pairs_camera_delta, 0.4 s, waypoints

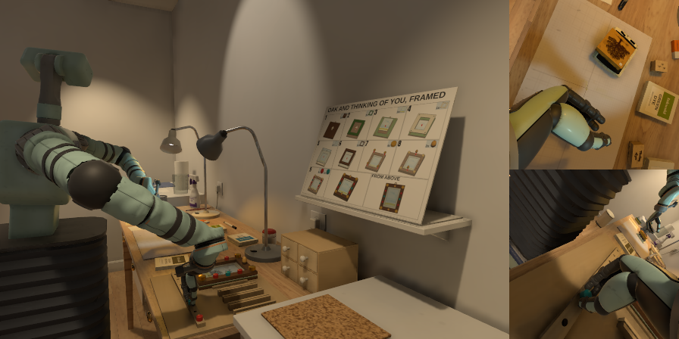R -170 342 843, 1 100 9, -56 -7 82, 11, tips 13 24 105, 18 49 106, 4 46 106. L -354 212 1410, 88 39 27, 46 -83 -31, 13, tips 10 -16 105, 17 -43 105, 3 -42 105. Base. Camera 445, -1 -100 -9

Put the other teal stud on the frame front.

R: position x=+0 y=-44 z=+3 rotation rx=+0.0 ry=-0.4 rz=+0.0 grip=-11 thumb thumb_x=+0 thumb_y=+11 thumb_z=-3 index index_x=+0 index_y=-5 index_z=-2 middle middle_x=+0 middle_y=-2 middle_z=-2 | L: position x=+0 y=+0 z=+0 grip=-1 thumb thumb_x=+0 thumb_y=+0 thumb_z=+0 index index_x=+0 index_y=+1 index_z=+0 middle middle_x=+0 middle_y=+1 middle_z=+0 | base forward=+0 left=+0 turn_left=+0.0
